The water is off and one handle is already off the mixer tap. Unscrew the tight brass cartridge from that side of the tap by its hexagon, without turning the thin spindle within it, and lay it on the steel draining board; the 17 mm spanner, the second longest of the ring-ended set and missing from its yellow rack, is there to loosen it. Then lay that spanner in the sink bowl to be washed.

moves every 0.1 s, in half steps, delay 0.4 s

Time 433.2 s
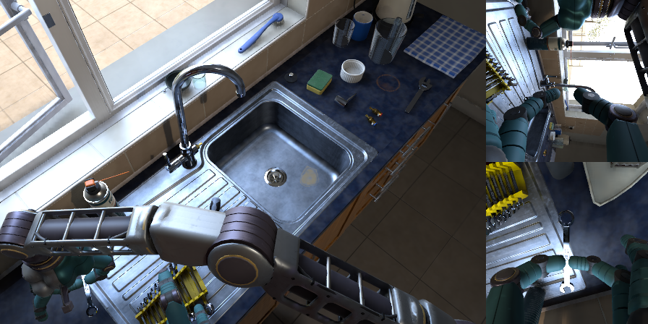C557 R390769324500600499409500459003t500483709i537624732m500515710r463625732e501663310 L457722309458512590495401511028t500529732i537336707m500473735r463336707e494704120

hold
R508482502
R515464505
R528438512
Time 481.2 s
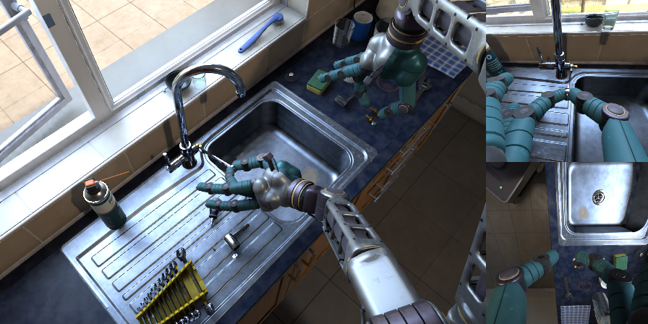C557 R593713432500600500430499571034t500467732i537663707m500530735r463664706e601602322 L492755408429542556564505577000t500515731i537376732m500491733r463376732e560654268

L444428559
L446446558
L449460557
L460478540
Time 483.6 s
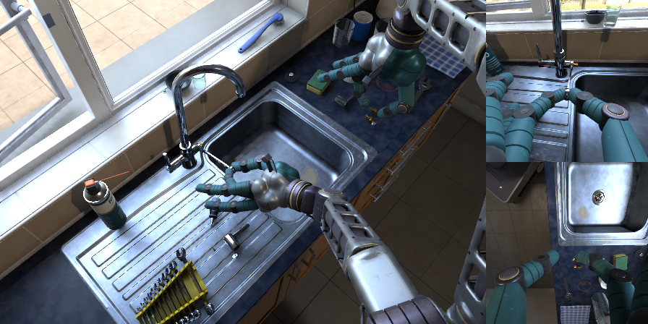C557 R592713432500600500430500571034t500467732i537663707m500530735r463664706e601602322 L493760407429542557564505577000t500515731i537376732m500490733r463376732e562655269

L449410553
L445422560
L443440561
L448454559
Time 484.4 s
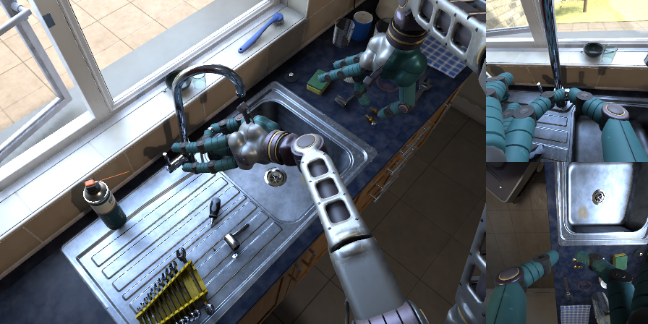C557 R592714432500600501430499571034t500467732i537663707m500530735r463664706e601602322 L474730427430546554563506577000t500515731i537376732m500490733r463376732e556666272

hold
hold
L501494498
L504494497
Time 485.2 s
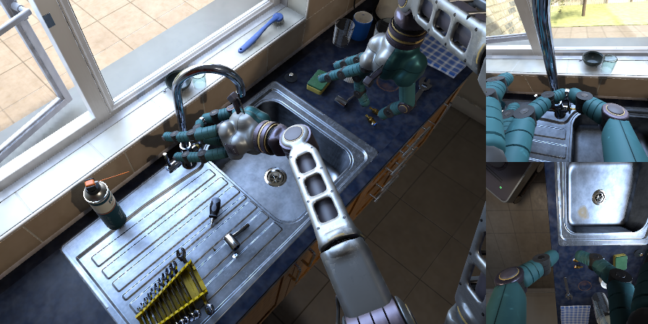C557 R592714432500600500430500571034t500467732i537663707m500530735r463664706e601602322 L471728430429544556564505577000t500515731i537376732m500490733r463376732e556671274

hold
L502498496
L501502498
L497508501
L496512503
L513518488
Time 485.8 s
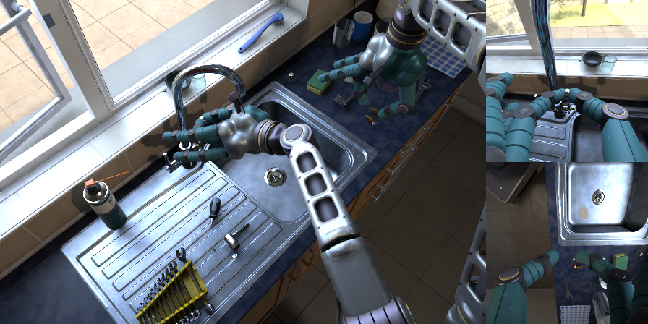C557 R592714432500600500430500571034t500467732i537663707m500530735r463664706e601602322 L471728430429544555564505577000t500515731i537376732m500490733r463376732e556672274

L533520465
L547524446
L557542435
L563558433
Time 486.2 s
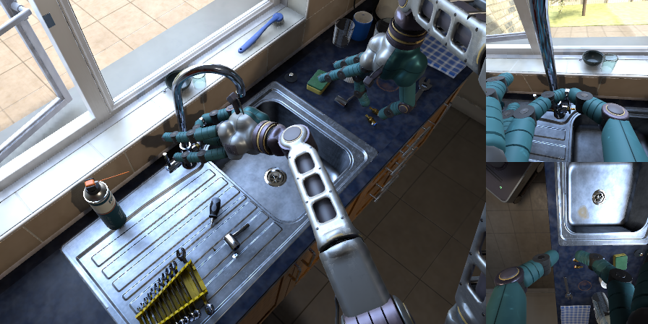C557 R592714432500600500430500571034t500467732i537663707m500530735r463664706e601602322 L470730431429544555563505577000t500515731i537376732m500490733r463376732e556675275

L558574437e523478498
L552584446e521500508
L540596455e513524518
L531598464e509538522
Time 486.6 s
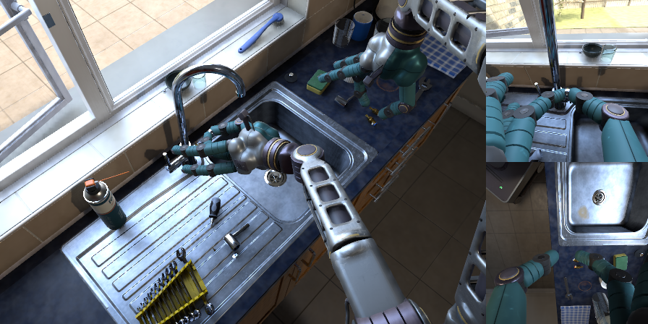C557 R592713432500600500430500571034t500467732i537663707m500530735r463664706e601602322 L478737423429541557564504576000t500515731i537376732m500490733r463376732e558660270

L522560473e506524514
L516510481
L514478485
L516468486
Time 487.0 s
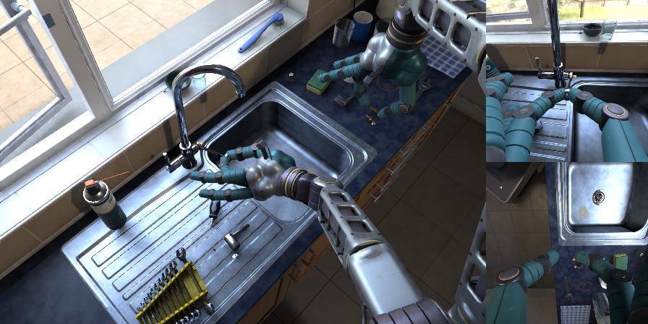C557 R592714432500600500430500571034t500467732i537663707m500530735r463664706e601602322 L490757411429541557564504576000t500515731i537376732m500490733r463376732e562658270

L503440499
L481416520
L463402538
L457400546
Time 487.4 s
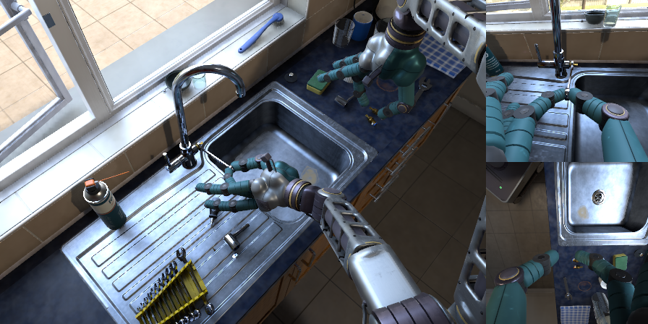C557 R592714432500600500430500571034t500467732i537663707m500530735r463664706e601602322 L493761408429542557564505577000t500515731i537376732m500490734r463376732e563655269

L451410554
L444420559
L445438560
L447454556
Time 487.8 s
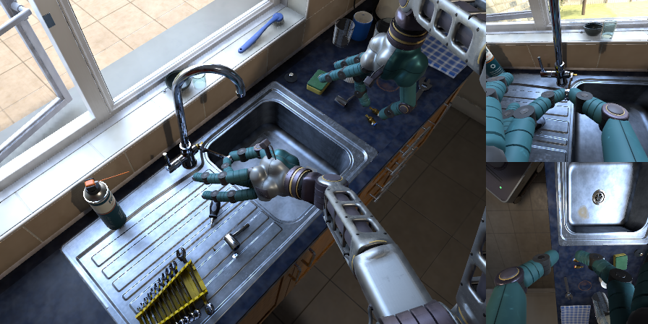C557 R592714432500600500430500571034t500467732i537663707m500530735r463664706e601602322 L488744413429544555563505577000t500515731i537376732m500490734r463376732e561653267

L455470549
L472484529
L487498512
L496506504
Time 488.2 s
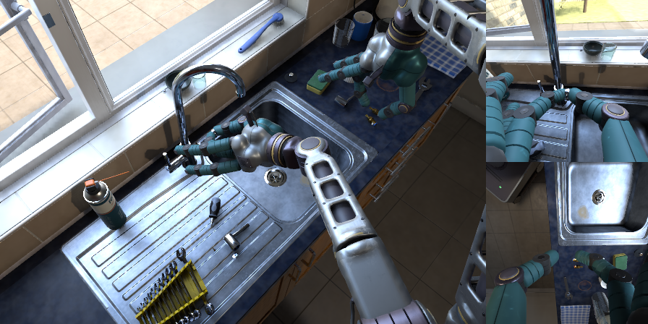C557 R592714432500600501430499571034t500467732i537663707m500530735r463664706e601602322 L476731425429546554563506578000t500515731i537376732m500490734r463376732e557666272

L504514497
L522520478
L540524455
L552540441t500483492m500524488
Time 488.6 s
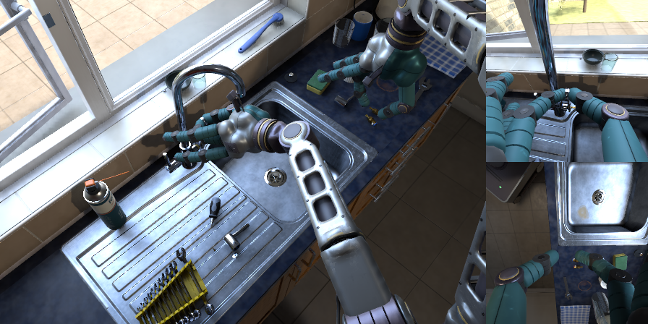C557 R592714432500600500430500571034t500467732i537663707m500530735r463664706e601602322 L471729431429545554563505577000t500515731i537376732m500490734r463376732e556673275

L559556436
L559574436e525470495
L555588440e524492505
L547600450e518514513
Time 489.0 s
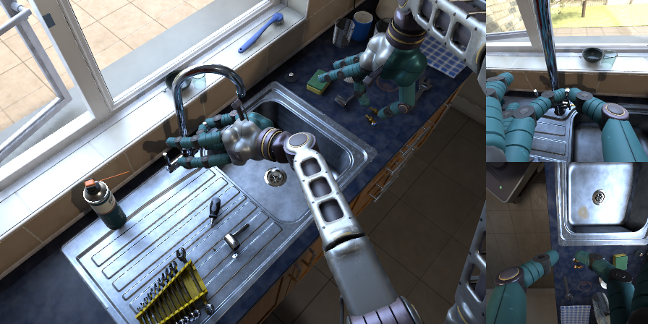C557 R592714432500600500430500571034t500467732i537663707m500530735r463664706e601602322 L474732427429542556564505577000t500515731i537376732m500490734r463376732e557665272

L535608462e509536522
L525590472e505538521
L516542481e504518509
L512496486e503498499
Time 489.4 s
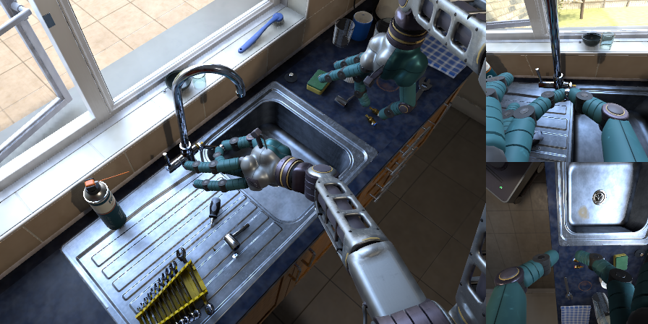C557 R593714432500600500430500571034t500467732i537663707m500530735r463664706e601602322 L487748413429541558565504576000t500515731i537376732m500490733r463376732e563655269

L512476486e501486494
L506458492e500484491
L490428511e496484489
L475410528e491490491
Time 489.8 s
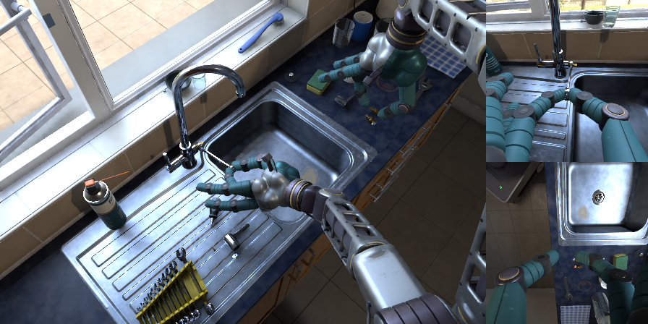C557 R592714432500600500430500571034t500467732i537663707m500530735r463664706e601602322 L492762409429541557564505577000t500515731i537376732m500490733r463376732e564657271

L462402539e487502496
L456408547e480522504
L447418556e477544515
L443430561e479564525
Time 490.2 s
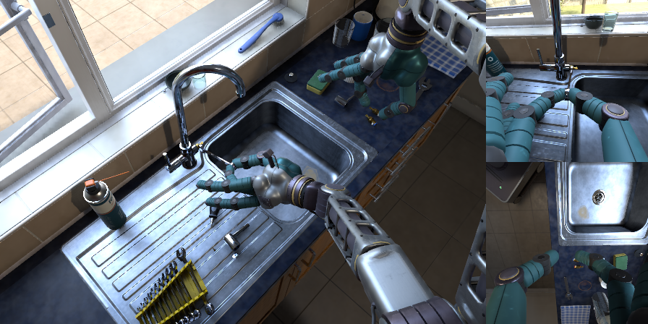C557 R593713432500600500430500571034t500467732i537663707m500530735r463664706e601602322 L492754409429543556564505577000t500515731i537376732m500490733r463376732e564653269

L445448560504502502500
L450462555
L463474538
L486486515
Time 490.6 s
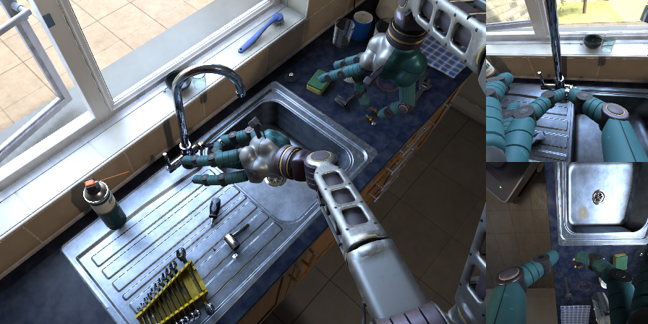C557 R592714432500600500430499571034t500467732i537663707m500530735r463664706e601602322 L482736419429545554563506577000t500515731i537376732m500490733r463376732e560655268

hold
hold
L500500500504502504500
L499506502
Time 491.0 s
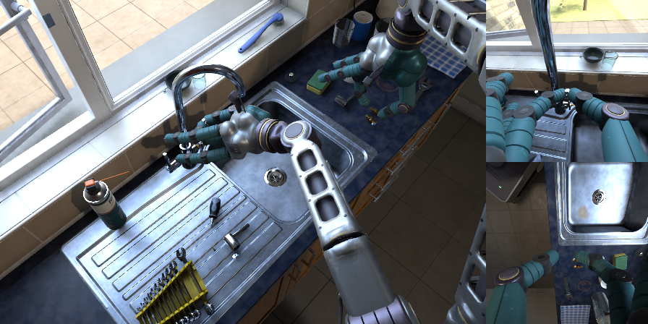C557 R592714432500600500430499571034t500467732i537663707m500530735r463664706e601602322 L471728430430547554563505577000t500515731i537376732m500490733r463376732e557672274

L496510503
L500512500
L519520480
L539524459
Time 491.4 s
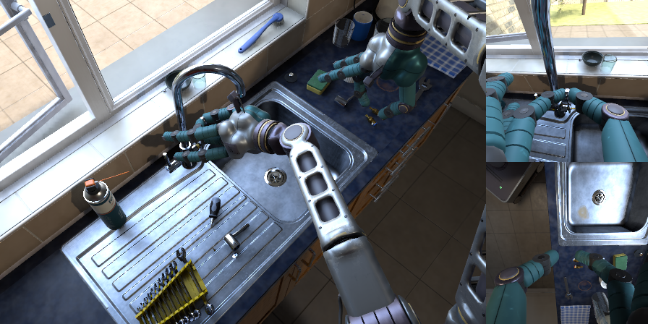C557 R592714432500600500430500571034t500467732i537663707m500530735r463664706e601602322 L471728431430544556564505577000t500515731i537376732m500490733r463376732e557672274

L553534444502500501500
L559550436
L560568434
L557584439
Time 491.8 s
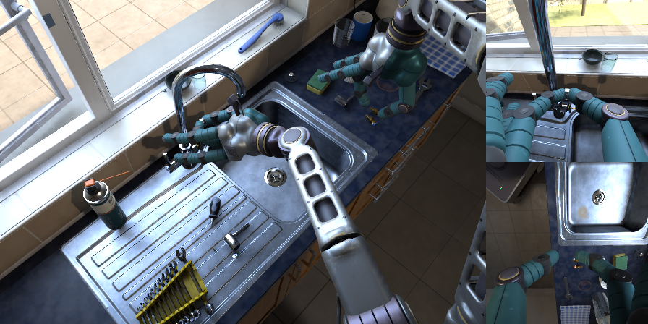C557 R592714432500600500430500571034t500467732i537663707m500530735r463664706e601602322 L471731430429543556564505577000t500515731i537376732m500490733r463376732e557671274

L547594446
L538606456e516530521
L528596467e512538524
L518552478e506522514
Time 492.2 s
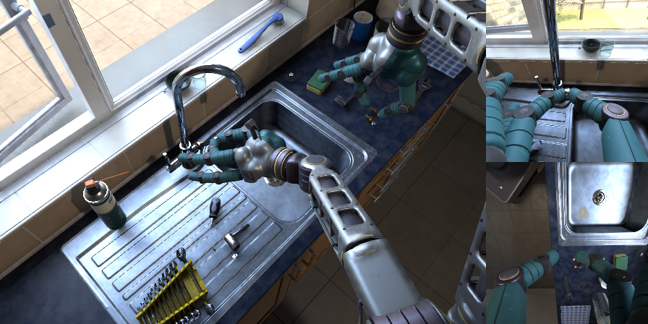C557 R592714432500600500430500571034t500467732i537663707m500530735r463664706e601602322 L484743417430541558565504576000t500515731i537376732m500490733r463376732e563654269

L513502484
L512476486
L510464489
L495434506
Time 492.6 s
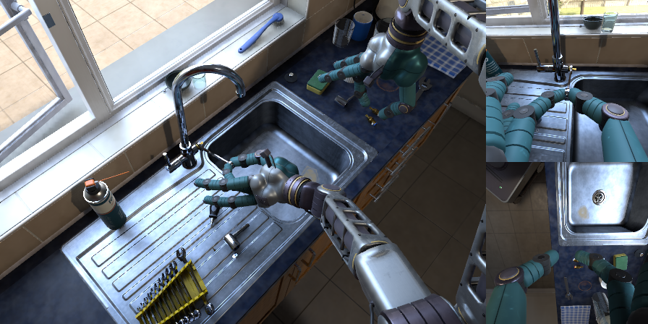C557 R592714432500600500430500571034t500467732i537663707m500530735r463664706e601602322 L492762409429541557564504576000t500515731i537376732m500490733r463376732e566658272

L479414523
L463402538
L455406545
L448414554
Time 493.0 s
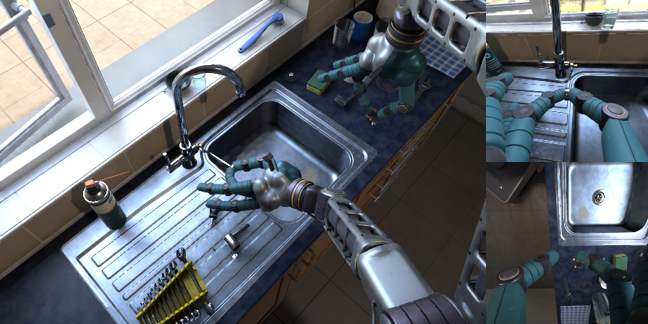C557 R592714432500600500430500571034t500467732i537663707m500530735r463664706e601602322 L493759408429542557564504577000t500515731i537376732m500490734r463376732e566654270

L445426560
L444444559
L449460557
L461476543
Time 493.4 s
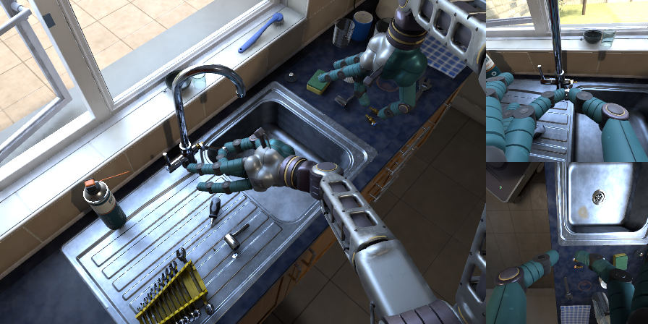C557 R592714432500600500430500571034t500467732i537663707m500530735r463664706e601602322 L486741415429544555563505577000t500515731i537376732m500490734r463376732e563652268

L478490522
L491502509
L497508505
L509516491
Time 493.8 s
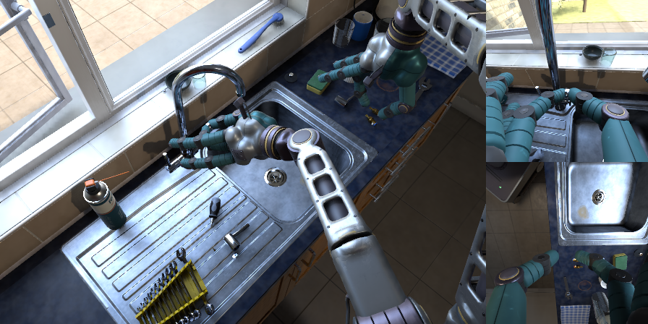C557 R592714432500600501430499571034t500467732i537663707m500530735r463664706e601602322 L473729429430546554563505577000t500515731i537376732m500490734r463376732e557671274

L529522470
L545528451
L556546438
L560562434e530456490
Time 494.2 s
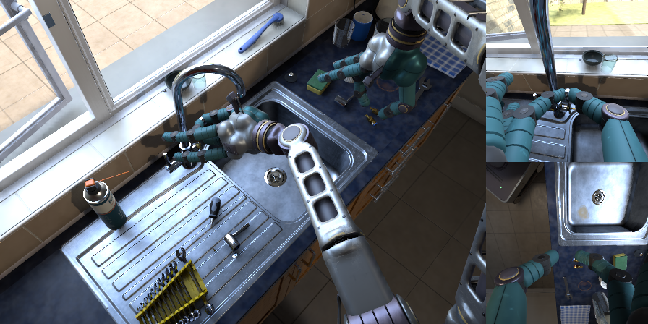C557 R592713432500600500430499571034t500467732i537663707m500530735r463664706e601602322 L470730431430544555564505577000t500515731i537376732m500490734r463376732e557674275

L561580437e531478500
L553592444e524502510
L543604454e515524519
L530608466e509542527
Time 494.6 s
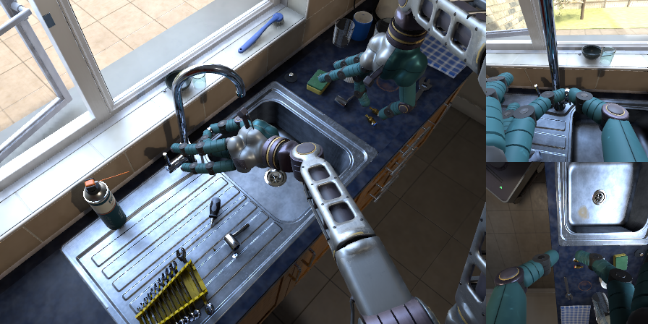C557 R592713432500600500430500571034t500467732i537663707m500530735r463664706e601602322 L479737422429541558565504576000t500515731i537376732m500490734r463376732e562656269

L521578475
L513528484
L510486489
L511474487
